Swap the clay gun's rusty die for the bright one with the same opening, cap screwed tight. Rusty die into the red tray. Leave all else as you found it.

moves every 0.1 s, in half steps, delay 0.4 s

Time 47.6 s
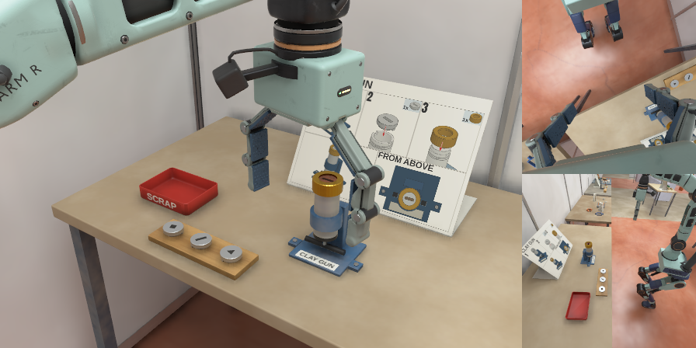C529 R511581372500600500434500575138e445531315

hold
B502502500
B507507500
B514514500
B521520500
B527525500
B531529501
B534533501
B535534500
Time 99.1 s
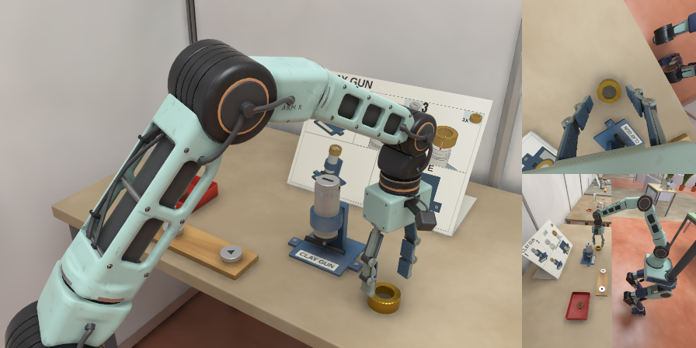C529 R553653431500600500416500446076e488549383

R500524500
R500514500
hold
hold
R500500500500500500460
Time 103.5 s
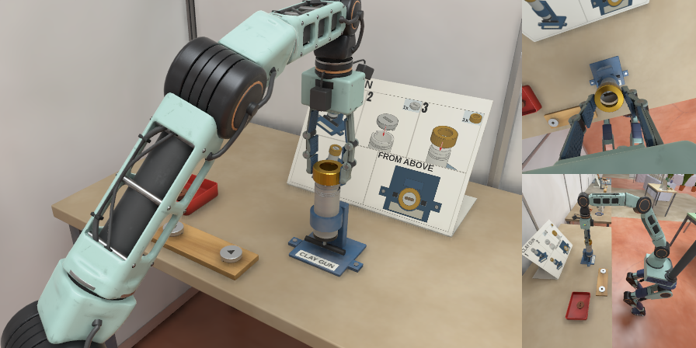C529 R530617468500600500580500440058e485552392

R500510500
R500508500
R499508498
hold
R500498500
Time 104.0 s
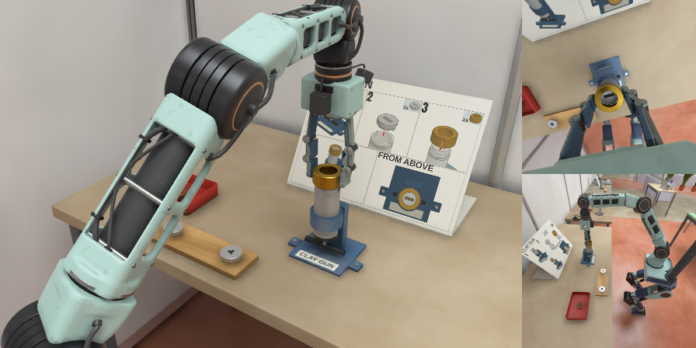C529 R530620468500600500580500440058e486552392

hold
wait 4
R500498500500522500500
R500500500500550500500
R500500500500576500500
R500500500500594500500
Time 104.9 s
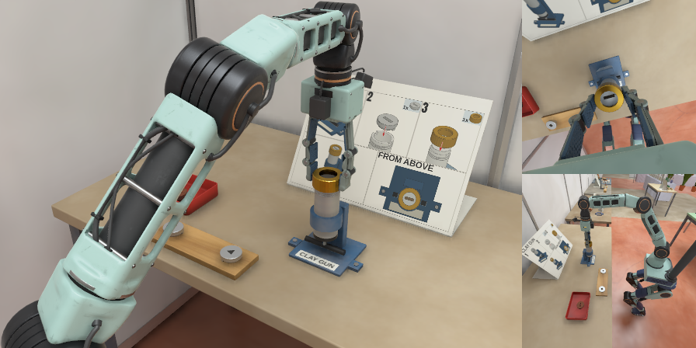C529 R530621468500600500580500440058e486552392

R500500500500602500500
R500500500499604498500
R500500500499604498500
R500500500499606498500
R500500500499606498500
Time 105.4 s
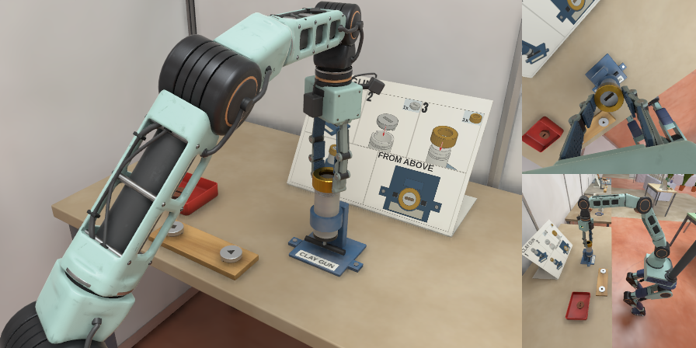C529 R530621468500600500538500407058e483551393

R500500500499604498500
R500500500499606498500
R500500500500606500500
R501500502500604500500
R501500502500606500500
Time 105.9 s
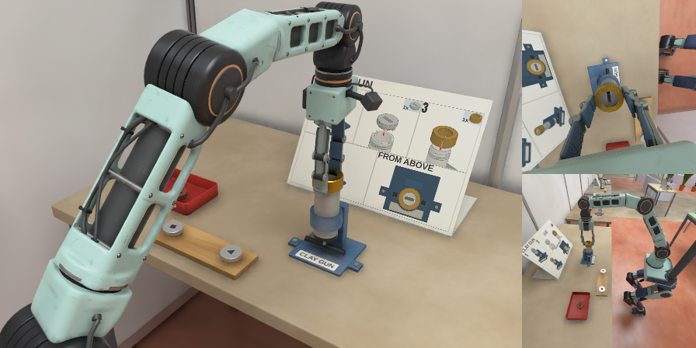C529 R530622467500600500443500418058e479549395

R501500502500608500500
R501500502498606501500
R501500502498606501500
R501500502499606498500
R501500502499604498500
